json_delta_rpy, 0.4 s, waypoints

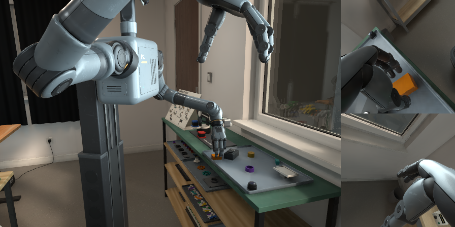R 457 -441 523, 0 0 -100, 98 -18 0, 96, tips 17 -13 122, 29 106 123, 6 107 125, -18 107 121. L 382 292 40, -1 0 -100, -33 94 0, 49, tips 17 -14 123, 27 -80 125, 6 -79 124, -13 -40 66. Base. Camera 465 -928 515, -25 94 -21, 97 26 -2

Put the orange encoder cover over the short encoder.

{"right": {"position": {"x": -0.2, "y": 0.2, "z": 0.1}, "thumb": {"thumb_x": -0.1, "thumb_y": 0.1, "thumb_z": 0.0}}, "left": {"position": {"x": 0.1, "y": 0.0, "z": -13.1}, "rotation": {"roll": 0.1, "pitch": -0.2, "yaw": 0.0}, "thumb": {"thumb_x": -0.6, "thumb_y": -0.3, "thumb_z": 0.0}, "index": {"index_x": 0.1, "index_y": 0.2, "index_z": 0.0}, "middle": {"middle_x": 0.0, "middle_y": 0.2, "middle_z": 0.0}, "ring": {"ring_x": -0.1, "ring_y": -0.1, "ring_z": -0.3}}}
